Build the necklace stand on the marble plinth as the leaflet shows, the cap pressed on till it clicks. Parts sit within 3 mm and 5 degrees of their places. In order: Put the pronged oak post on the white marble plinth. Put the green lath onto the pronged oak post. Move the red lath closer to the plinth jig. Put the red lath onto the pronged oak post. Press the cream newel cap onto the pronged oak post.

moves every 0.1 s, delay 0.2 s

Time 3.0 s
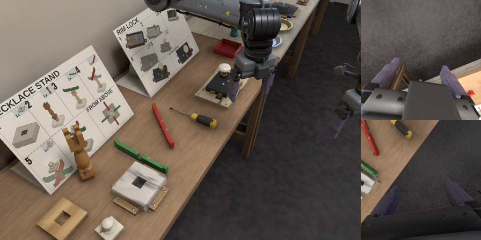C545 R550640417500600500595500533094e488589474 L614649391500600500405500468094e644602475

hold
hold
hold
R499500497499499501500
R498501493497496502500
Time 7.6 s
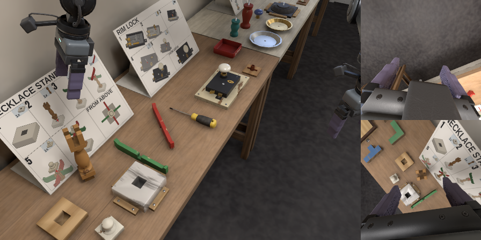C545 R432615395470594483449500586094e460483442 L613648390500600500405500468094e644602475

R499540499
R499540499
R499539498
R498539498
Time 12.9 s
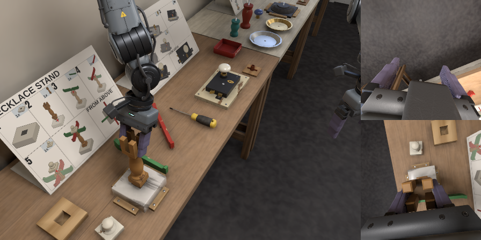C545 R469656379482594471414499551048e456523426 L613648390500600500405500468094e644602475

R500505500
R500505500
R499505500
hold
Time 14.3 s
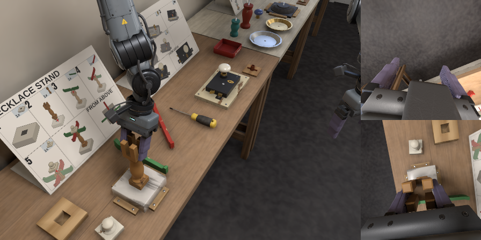C545 R469660379482594470414500551050e456526425 L613648390500600500405500468094e644602475

R500498500
R500489501
R499478500
R499467499
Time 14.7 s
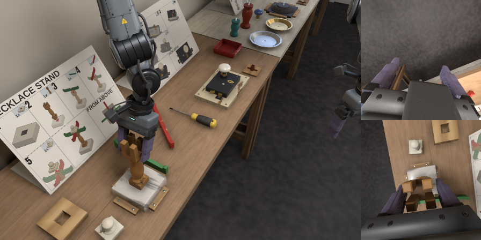C545 R469659379482594471414500551066e456526426 L614648390500600500405500468094e644602475

R500461500500499500500
R498466506502496501500e498471512
R496477515504491502480
R495489528506484502500
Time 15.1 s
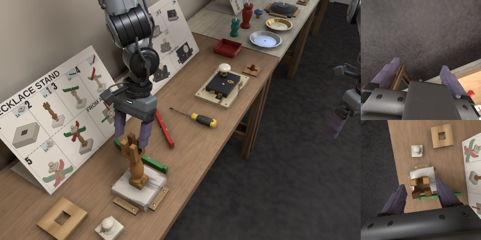C545 R469644379482594470413499550066e455514428 L613648390500600500405500468094e644602475

R493501540508479503500
R492511545509474503500
R492520545510470503500
R491527539510469502500
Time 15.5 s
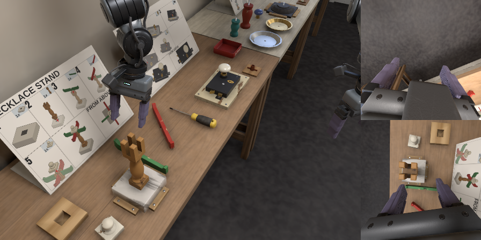C545 R466641393485596476403491524064e455504432 L613648390500600500405500468094e644602475

R490532532510469502500
R489537524510468501500
R490541518509468500500
R491545512508468499500
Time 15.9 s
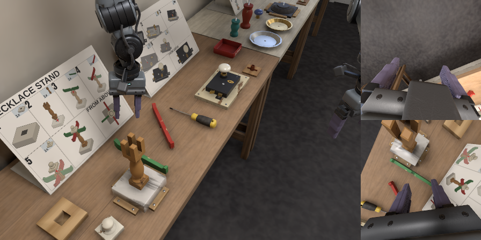C545 R462654410491599485404488475046e455509430 L613648390500600500405500468094e644602475

R493547507508468499500
R495548504507471499500
R497545502505476498500
R499535501504483498500
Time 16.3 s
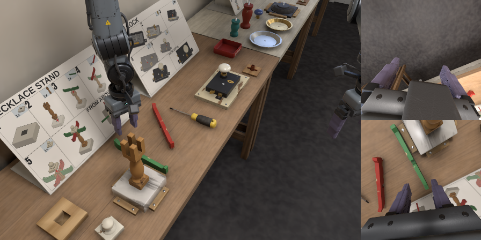C545 R458674414497600495427495431046e456527428 L613648390500600500405500468094e644602475

R500523500502489499500
R500511499
R499503500500499501500
hold
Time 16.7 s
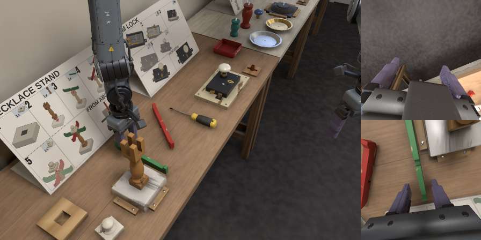C545 R458688415501600500445500416046e459543427 L614648390500600500405500468094e644602475

R500500500500500500500
hold
R500501500
R500509500
R501519500
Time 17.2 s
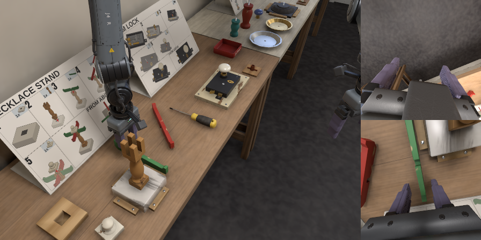C545 R457688415500600500446500416046e459544427 L613648390500600500405500468094e644602475

R501526501
R501527500
R500521500
R500514500
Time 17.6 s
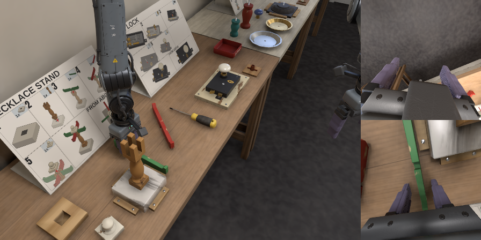C545 R458697415500600500445500416046e462551427 L613648390500600500405500468094e644602475

R499507500
R500502500
hold
R500500500500500500460
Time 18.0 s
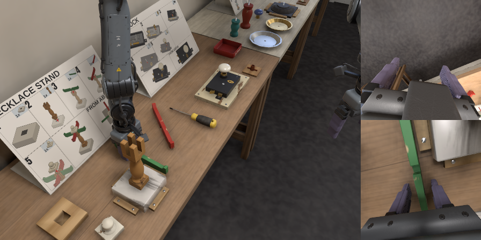C545 R458703415500600500445500416046e465559428 L613648390500600500405500468094e644602475

hold
hold
hold
hold
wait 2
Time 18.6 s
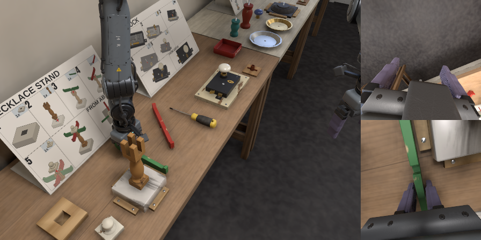C545 R458703415500600500445500416018e465559428 L613648390500600500405500468094e644602475

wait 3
R500489500
R500477500
R499464499
R501455500
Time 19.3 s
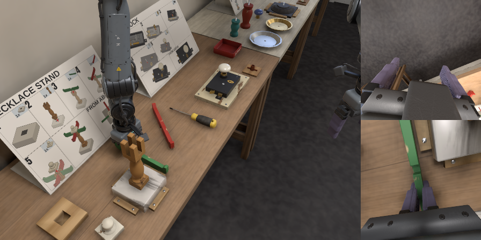C545 R458701415500600500445500416013e464557428 L614648390500600500405500468094e644602475

R504450501
R507450502500501499500
R511451502500505499500
R515452503500510500500
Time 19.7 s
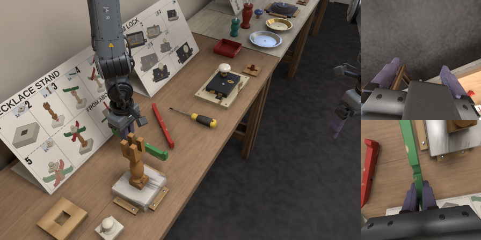C545 R458682415500600500445500416013e458538427 L613648390500600500405500468094e644602475

R518454503501519500500
R521456503501528499500e499460509
R522460501500533499500
R523464498500534500500
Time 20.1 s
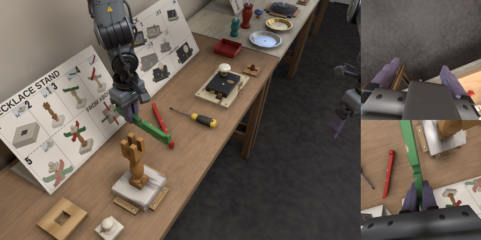C545 R464661416499600500432500427013e455517428 L613648390500600500405500468094e644602475

R522467492500533500500
R520470485500533500500
R514475477500534500500
R508480469500534500500
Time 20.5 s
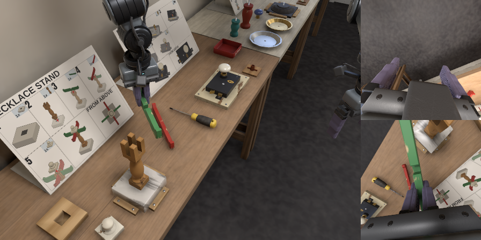C545 R474644415500600500405500469013e456503433 L614648390500600500405500468094e644602475

R500487462500533499500
R495495458500532500500
R493505463500527500500
R493514473500520500500
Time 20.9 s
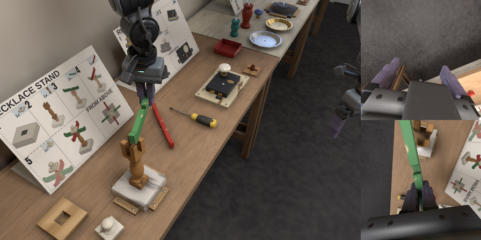C545 R478635402500600500402500520013e456501434 L613648390500600500405500468094e644602475

R495518485500512500500
R498517494499505500500
R499510499499502501500
hold
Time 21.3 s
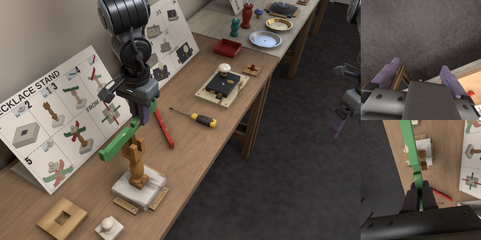C545 R475640390501600501413500550013e455510430 L613648390500600500405500468094e644602475

R500500500
hold
hold
R500502500
R500504500500500499500
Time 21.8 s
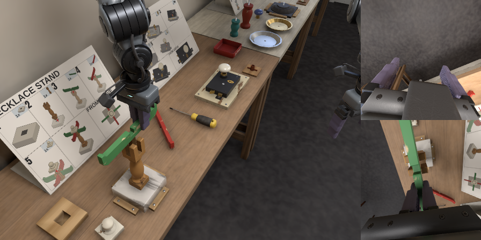C545 R475642389500600500414500552013e455512429 L613648390500600500405500468094e644602475

R500505500
R500506500
R500510500
R500513500
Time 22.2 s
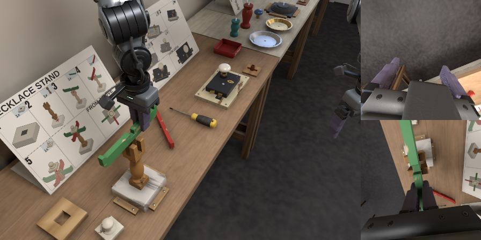C545 R475644389501600500414501552013e455513429 L613648390500600500405500468094e644602475

R500514500
R500515500
R500514500
R500512500
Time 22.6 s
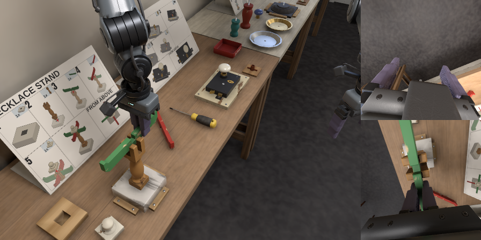C545 R475649389501600500414501551013e456517427 L613648390500600500405500468094e644602475

R500509500
R500506500
hold
hold
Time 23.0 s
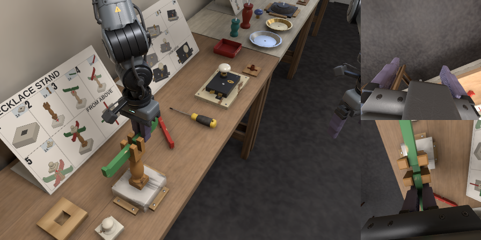C545 R475655389501600500414501552013e456522426 L613648390500600500405500468094e644602475

hold
hold
R500500500501500500521
hold
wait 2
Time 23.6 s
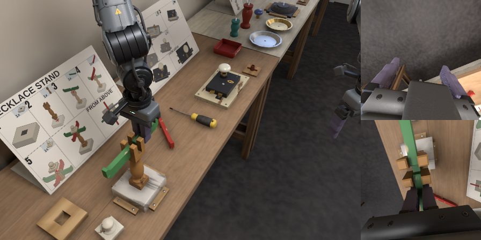C545 R475655389500600500414500551013e456522426 L613648390500600500405500468094e644602475

hold
hold
R500498500
R500488500
R500476500499501500500
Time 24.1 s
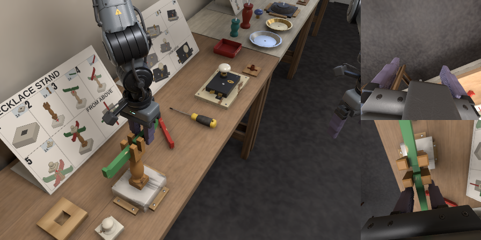C545 R475655389501600501414500552034e456523426 L613648390500600500405500468094e644602475

R500464501500509500500
R501458505500519500512
R503464513500528500500e498469518
R506475522501533500500
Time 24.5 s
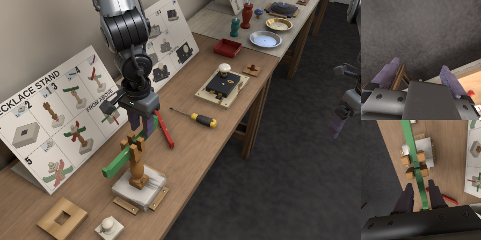C545 R475645390500600500417500556034e455514428 L613648390500600500405500468094e644602475

R507487527501536499500
R507495529500536500500
R508500529500536500500
R508503528500536500500
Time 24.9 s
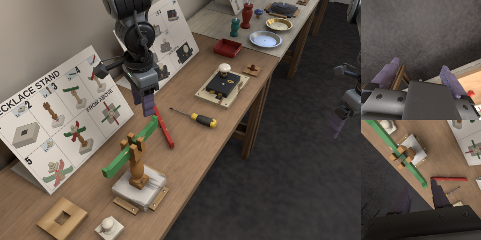C545 R477633398501600500453500588046e455502435 L614648390500600500405500468094e644602475

R508505526501536500500
R508506526501536500500
R508507526500536500500
R508508527500536500500
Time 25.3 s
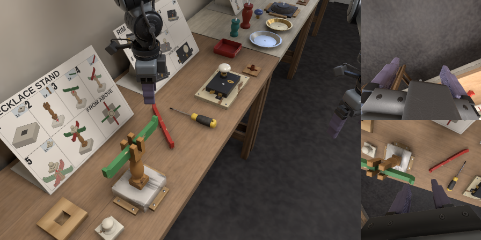C545 R481634410500600500507500600046e455499438 L613648390500600500405500468094e644602475

R508509528500536500500
R508511528500536500500
R509515528500536500500
R509518526500533500500
